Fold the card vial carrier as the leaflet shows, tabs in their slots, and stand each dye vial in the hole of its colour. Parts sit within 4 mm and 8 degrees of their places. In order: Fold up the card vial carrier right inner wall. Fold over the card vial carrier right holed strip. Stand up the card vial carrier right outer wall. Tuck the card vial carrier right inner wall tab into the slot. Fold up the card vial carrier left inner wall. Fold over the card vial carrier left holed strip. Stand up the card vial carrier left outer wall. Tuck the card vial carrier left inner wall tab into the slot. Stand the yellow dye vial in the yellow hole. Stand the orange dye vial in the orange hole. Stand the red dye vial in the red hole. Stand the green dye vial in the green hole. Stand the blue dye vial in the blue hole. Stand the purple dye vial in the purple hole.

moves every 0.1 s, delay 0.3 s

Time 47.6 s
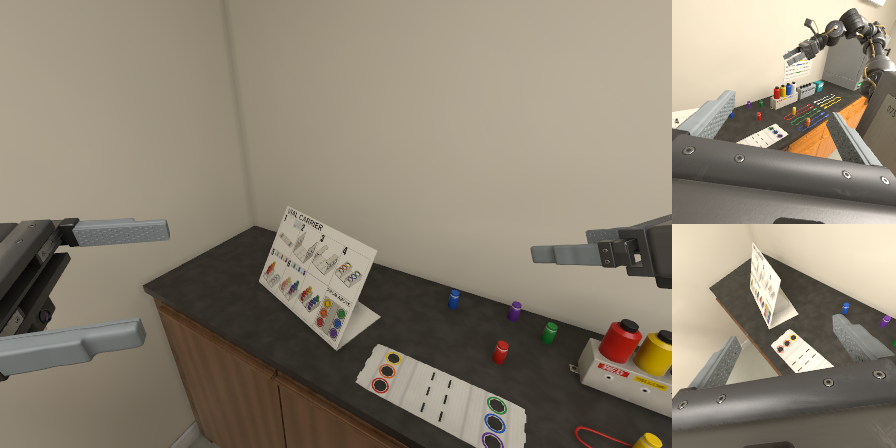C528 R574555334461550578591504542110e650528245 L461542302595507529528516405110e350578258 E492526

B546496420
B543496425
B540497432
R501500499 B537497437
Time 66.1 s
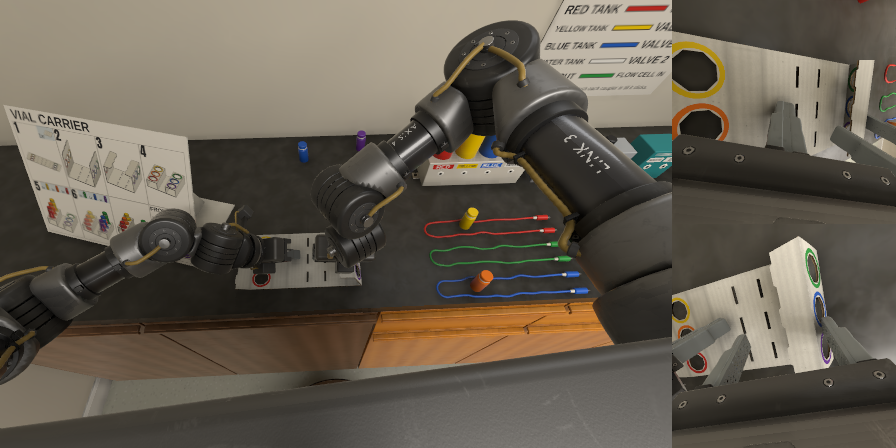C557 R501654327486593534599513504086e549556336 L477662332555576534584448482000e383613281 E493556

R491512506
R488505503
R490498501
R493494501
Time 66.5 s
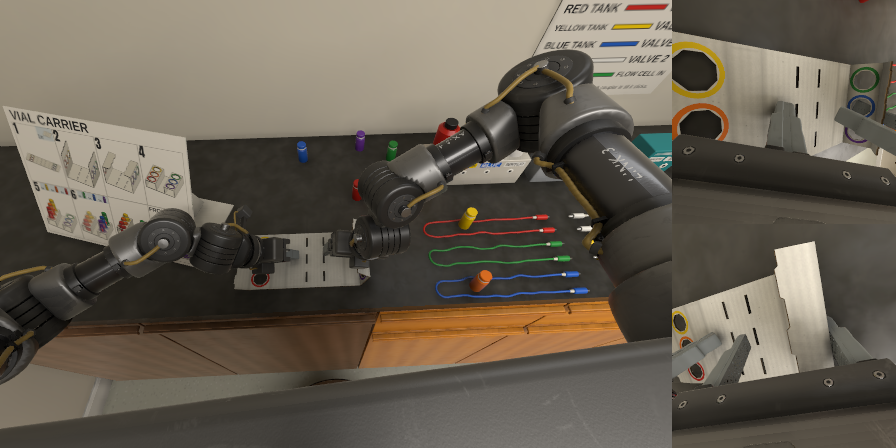C557 R504659331475591534597525503086e569564336 L476662332554577534584449482000e382613281 E493556

R493491501
R491490501e493489501
R489490501
R490492501
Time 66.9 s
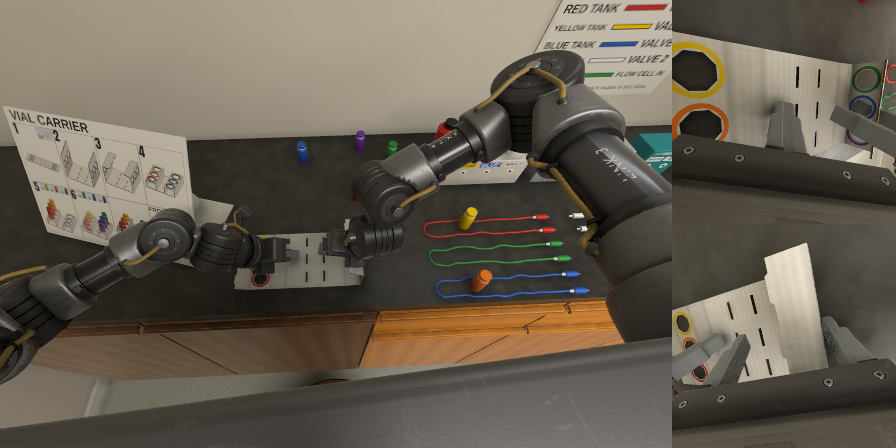C557 R502658331476591534597524504087e566565336 L476662332554577534584449482000e382613281 E493556

R498499502500500500500
R506507502500500498500
R508515502500500496500
R505518502500500494500
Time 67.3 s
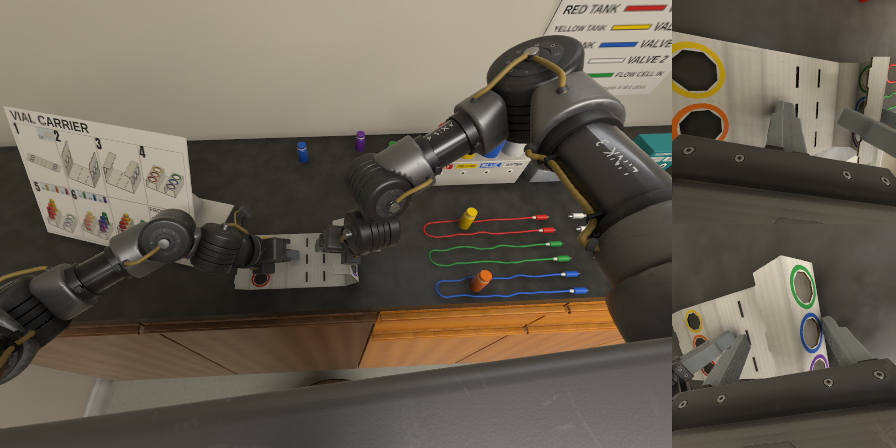C557 R501655332476591534597524504087e563561337 L476662332554577534584449482000e382613281 E493556

R498513502500500495500
R493505501500500497500
R492497501500500500500
R492493501499500503500
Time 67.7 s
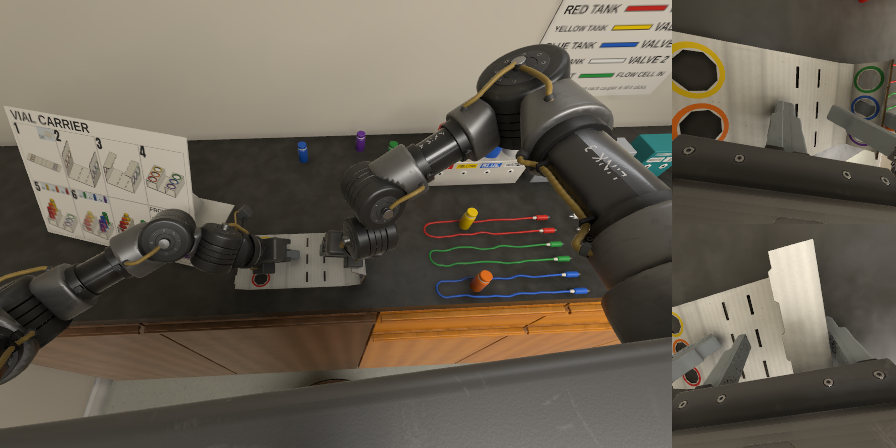C557 R503660331482592534598517504086e561563337 L476662332554577534584449482000e382613281 E493556

R491491501499500506500
R490491501499500507500
R490492501499500507500
R489493500499500508496
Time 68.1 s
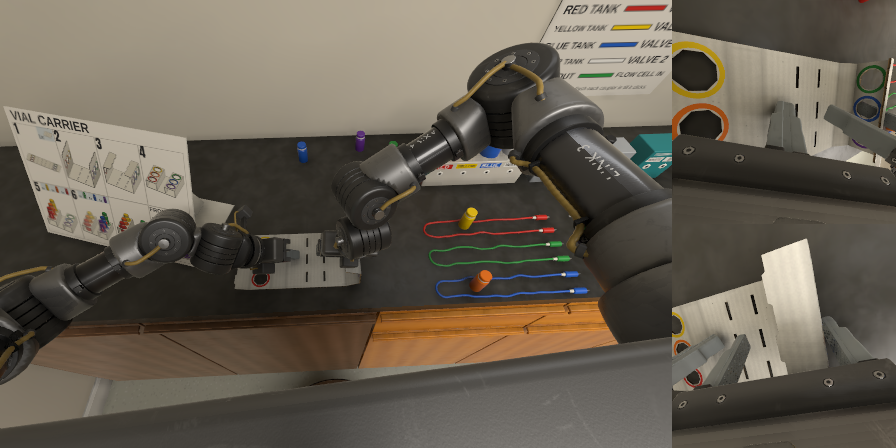C557 R501659332483592534598517503087e558563337 L476662332554577534584449482000e382613281 E493556

R488494500499499509500
R489495501499499509500
R493496502500500509494
R495497502500500509489
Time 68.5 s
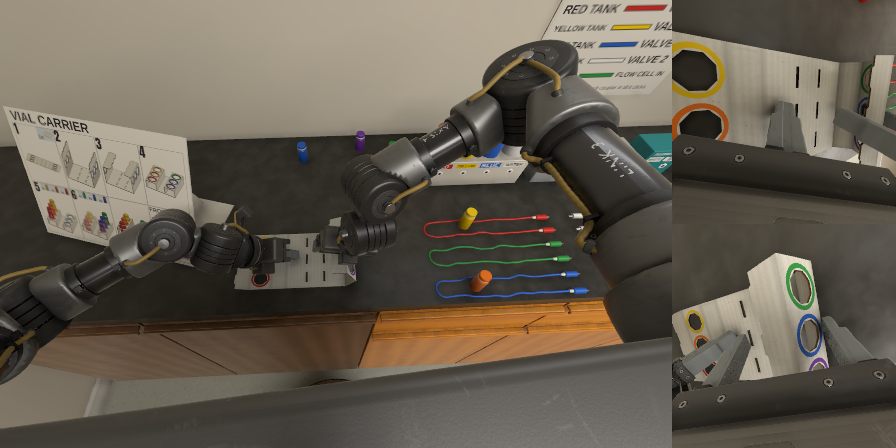C557 R499655331475591534597526503086e562562337 L476662332554577534584449482000e382613281 E493556

R499498502499500508500e526506498
R502498502499500508500
hold
hold
